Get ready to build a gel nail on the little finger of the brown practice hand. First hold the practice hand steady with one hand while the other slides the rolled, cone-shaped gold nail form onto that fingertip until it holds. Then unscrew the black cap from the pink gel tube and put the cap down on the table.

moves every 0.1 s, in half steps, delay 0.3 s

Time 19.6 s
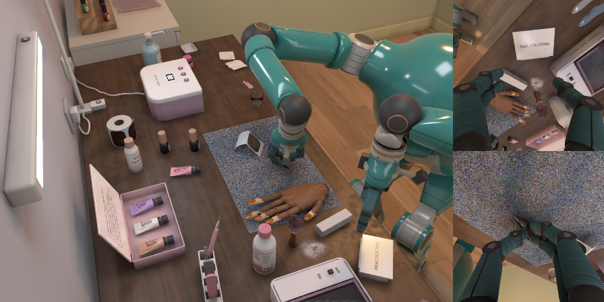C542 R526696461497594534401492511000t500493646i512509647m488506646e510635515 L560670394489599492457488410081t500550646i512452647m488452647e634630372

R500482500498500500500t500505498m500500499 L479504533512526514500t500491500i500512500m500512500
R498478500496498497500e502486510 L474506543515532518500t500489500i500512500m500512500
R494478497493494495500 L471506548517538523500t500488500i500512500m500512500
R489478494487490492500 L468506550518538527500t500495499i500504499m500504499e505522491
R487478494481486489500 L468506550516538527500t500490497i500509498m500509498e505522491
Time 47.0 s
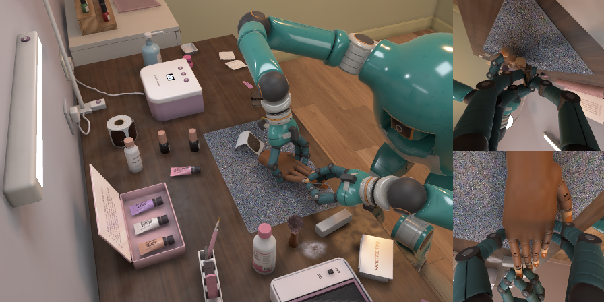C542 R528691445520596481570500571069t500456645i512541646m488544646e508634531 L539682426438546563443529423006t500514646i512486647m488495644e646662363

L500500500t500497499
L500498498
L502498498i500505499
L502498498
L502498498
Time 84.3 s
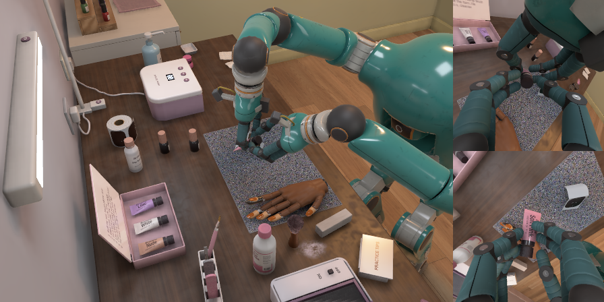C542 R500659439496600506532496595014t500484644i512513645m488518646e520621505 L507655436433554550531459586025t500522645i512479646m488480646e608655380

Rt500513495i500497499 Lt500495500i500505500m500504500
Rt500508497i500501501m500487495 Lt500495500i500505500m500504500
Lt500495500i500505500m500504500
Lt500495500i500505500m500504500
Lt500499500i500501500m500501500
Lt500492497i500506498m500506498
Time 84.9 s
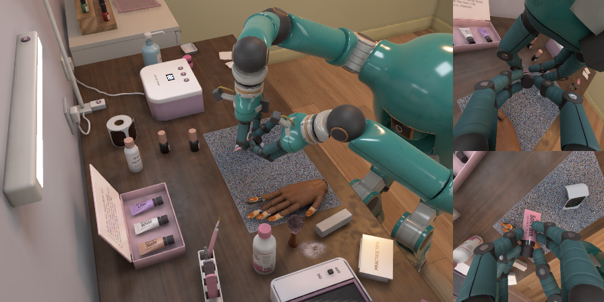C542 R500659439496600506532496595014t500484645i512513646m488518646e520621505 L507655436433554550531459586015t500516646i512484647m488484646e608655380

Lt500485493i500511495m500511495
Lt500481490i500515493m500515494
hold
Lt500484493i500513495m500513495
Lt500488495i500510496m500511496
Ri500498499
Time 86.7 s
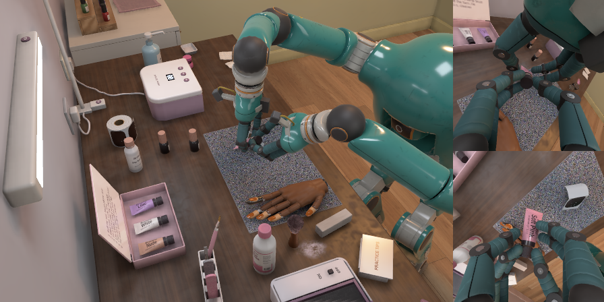C542 R500659439496600506532496595031t500476645i512522646m488526646e520621505 L507655436433554550531459586010t500513645i512487646m488486646e608655380

R500500500498502498500e502494502
R498502502495504495500
R495502503488510488500 L500500500493504503500
R495506505479516481500 L500502500486512510500
R493506509473520476500 L500500500473524520500
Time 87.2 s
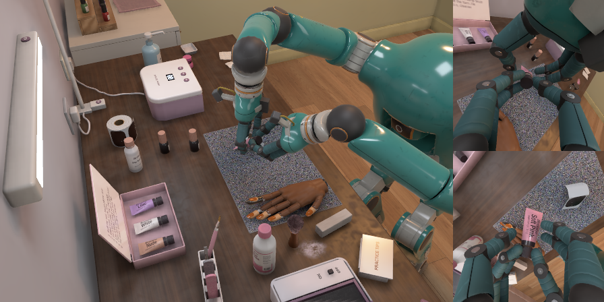C542 R500659439497600505533496594039t500472645i512528646m488528646e520620505 L507655436433554550531459586010t500513645i512487646m488486646e608655380

R492508511470522473500 L502502500457534532500
R492508511466522471500 L502502500441546542500
R493508509466522471500 L500502500432556549500t500486494i500511496m500512496
R493508509468522471500 L500502498428560552500t500485493i500512496m500513495
R495508509472522474500 L500502498427560554500t500483492i500514495m500515494
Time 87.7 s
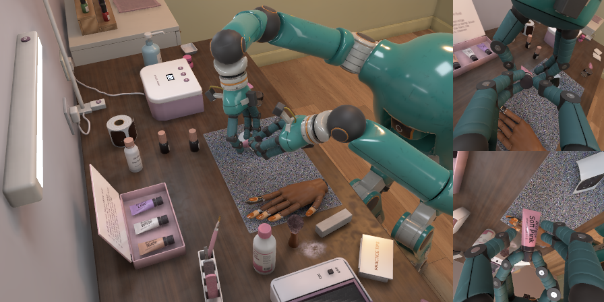C542 R499661440515597482548509587039t500472645i512528646m488528646e514624517 L507655436432554550554490584010t500513645i512487646m488486646e608655380

R495504507479516481500 L500502498430558552500t500482491
R497502504486510488500t500503500i500497500m500496500 L500502498434554547500i500515494
R500502502493504493500t500504500i500496500m500495500 L500502498444546540500
Ri500496500 L500500500457534530500
Rt500504500i500496500m500495500 L500500500475518519500t500485494i500513495m500514495
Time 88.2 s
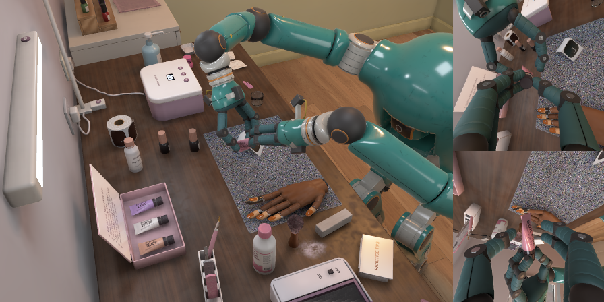C542 R498662441530584454566517573039t500472645i512528646m488528646e509633534 L507656436433554550572563528009t500512645i512487647m488486646e608658380

Rt500504500i500496500m500495500 Lt500489496i500510496m500511496
Ri500496500m500495500 L500500498500502500500
Rt500504500i500496500m500495500 Lt500488495
Ri500496500m500495500
Rt500504500i500496500m500495500
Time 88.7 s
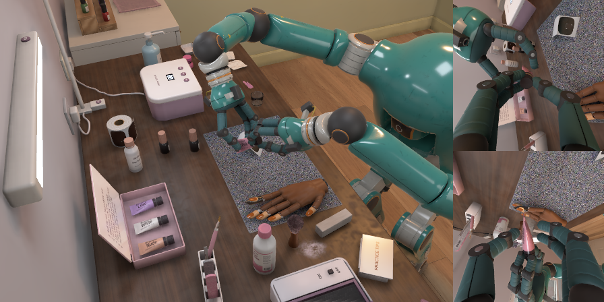C542 R498662442531582452567517572027t500478645i512522646m488521646e509634536 L507656436432554550560580495010t500513645i512487647m488486646e608658380

Rt500504500i500496500m500495500
Ri500496500m500495500
Rt500504500i500496500m500495500
Rt500499501i500496501m500499500
Ri500496500
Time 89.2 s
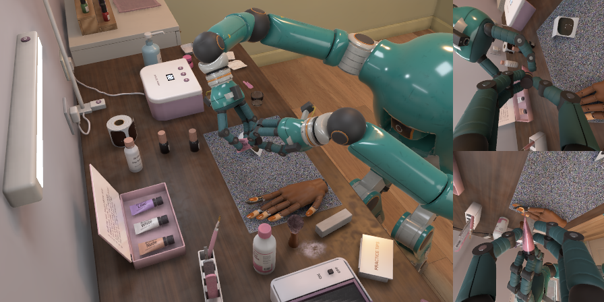C542 R498662442531582452567517572015t500483645i512516646m488514647e509634536 L507656436433555550561579495010t500513645i512487647m488486646e608658380

Ri500495500m500500499
Ri500495500
Ri500495500
Ri500495500
Rt500505498i500497499m500497499
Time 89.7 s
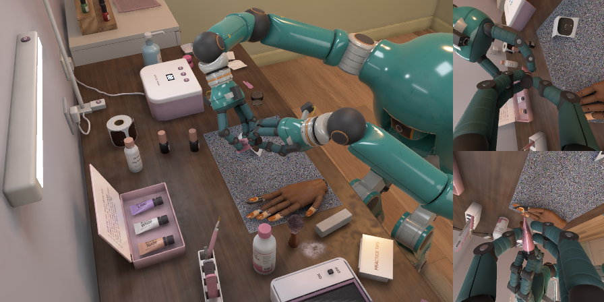C542 R498662442531582452567517572013t500482646i512511647m488513647e509634536 L507656436433555550561579495010t500513645i512487647m488486646e608658380

Rt500515493i500491495m500490496 L500500500502496498500
Rt500519492i500489494m500488495 L500500502509492495500
Rt500519491i500487493m500486494 L500500502514488490500
Rt500520491i500486493m500485494 L500500500520484485500
L500498500525480481500e502492498
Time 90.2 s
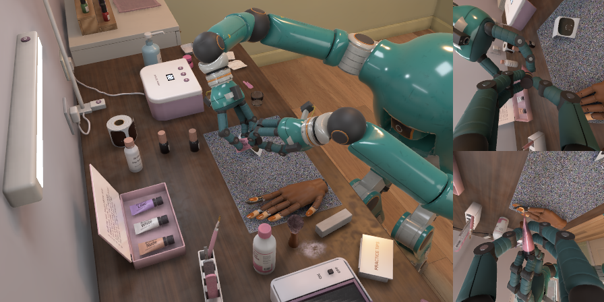C542 R498662442531582452567517572008t500484645i512506646m488512646e509634536 L507656436432554550562579498010t500513645i512487646m488486646e608658380

Rt500521490i500486493 L500500500530476478500t500486494i500510496m500512495
R500500500498502500500m500485494 L500498500536470473500t500485493i500512495m500513494
R500500498498502502500t500522489i500486493 L500498502543466470500t500483492i500513495m500515494
R500500500495504503500t500523489i500485493m500485494 L500498502547462467500t500482491m500516493
R500500500493506505500t500523488m500484493 L500498502552458463500
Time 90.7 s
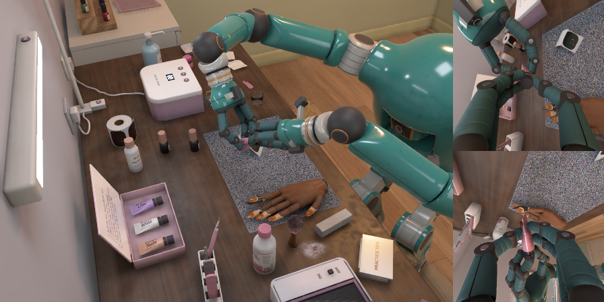C542 R498662442531582452567517573007t500484645i512506645m488511645e508634536 L507656436433555550572564526010t500513645i512488646m488486646e608657380

R500500502493506505500t500524488i500485492 L500498502554456460500t500484492i500512495m500514494
R500500500493506505500i500484492e504496525 L502498500554454460500t500488495i500509497m500511496
R500500500491508507500t500524487i500483491m500483492 L500498500554456460500
R502500502489510508500m500482492 L500498502554456460500
R502502502487510508500 L500500502556456460500
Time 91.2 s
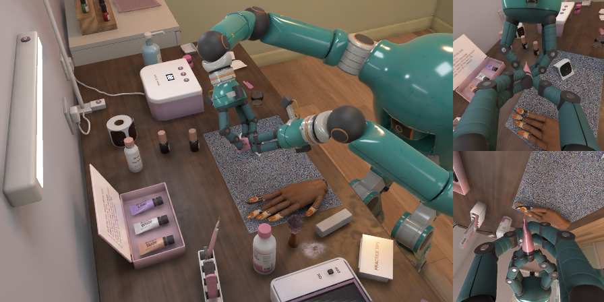C542 R498662442527581447569522569006t500485645i512506645m488511645e509634539 L507655436433555550567516573009t500513645i512488646m488486646e608656380

R502500500487510508500t500525486i500482490m500481491 L500498500556454460500
R502500500489510508500t500526486i500481490 L500498498554454460500
R502500502489510508500m500480491 L498498500554456460500e504486499
R502500502489510508500 L498500500556456460500
R502502500489508508500 L500500500556456460500
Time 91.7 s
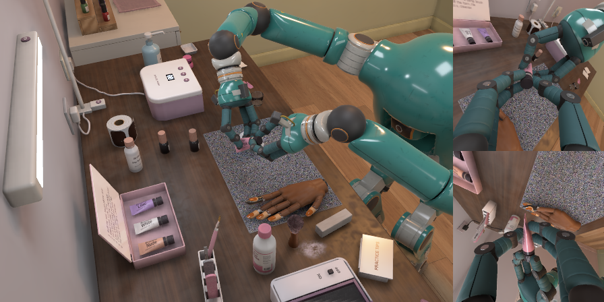C542 R498662442515576437573534559006t500485644i512506645m488511645e510634548 L507654436433554550526455585010t500513645i512487646m488486646e609655379

R502502500487508508500 L500498498554456460500
R502502500487510506500 L498498498554456460500
R502500500489510506500 L498500500554456460500
R502502500489510508500 L498500498554454460500
R502502500489510508500 L498500498556454460500
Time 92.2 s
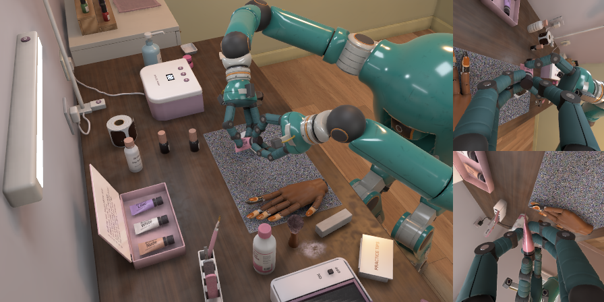C542 R498663442504569428574546548006t500485644i512506645m488511646e511635555 L507654436433555550472419551010t500513645i512487646m488486646e609653379

R504502501489508508500 L500500498556456460500
R504502501489508508500 L500502498554456460500
R502502500487510508500 L500500498554454460500
R502500500487510508500 L500500500554454461500
R502500500489508508500 L500502498554456461500
